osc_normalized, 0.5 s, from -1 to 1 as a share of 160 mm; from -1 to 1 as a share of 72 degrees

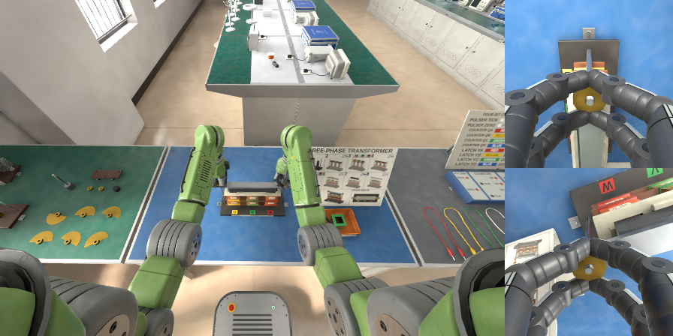R 544 -136 1022, 0 0 -100, 31 95 0, 0, tips 19 -4 145, 18 5 145, -18 5 146, -18 -6 145. L 546 133 1023, 0 0 -100, 100 -5 0, 0, tips 19 5 145, 18 -6 145, -18 -5 144, -18 5 145. Base. Head 0 52. Camera 113 0 1684, 61 0 -79, 0 -100 0

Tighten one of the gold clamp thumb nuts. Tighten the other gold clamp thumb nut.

[0.002, 0.001, -0.001, 0.000, -0.004, -0.826, 1.00, 0.000, 0.000, 0.000, 0.000, 0.000, 0.000, 0.000, 0.000, 0.000, 0.000, 0.000, 0.000, 0.005, -0.004, 0.001, 0.001, 0.002, -0.830, 1.00, 0.000, 0.000, 0.000, 0.000, 0.000, 0.000, 0.000, 0.000, 0.000, 0.000, 0.000, 0.000, 0.000, 0.000, 0.000, 0.000, 0.000]
